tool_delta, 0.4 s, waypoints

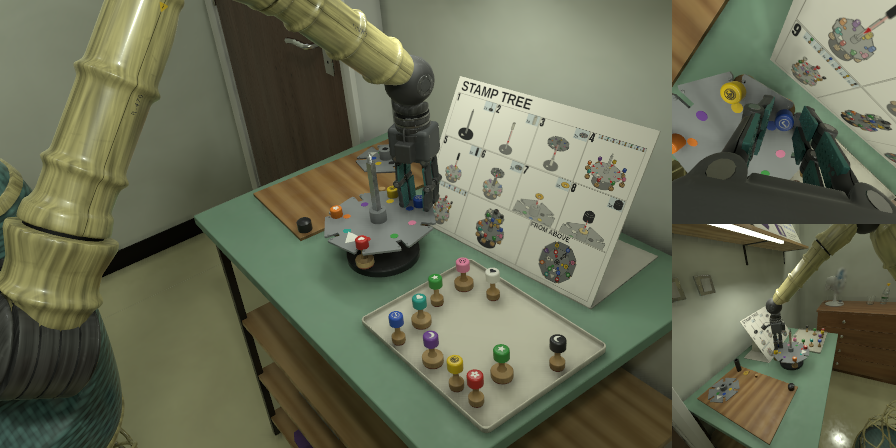R 56 672 1111, -1 100 -1, 86 1 -51, 36. Base. Camera 779, -8 54 84, 99 15 0

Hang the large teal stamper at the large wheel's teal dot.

R499500485500500500504 B500500500
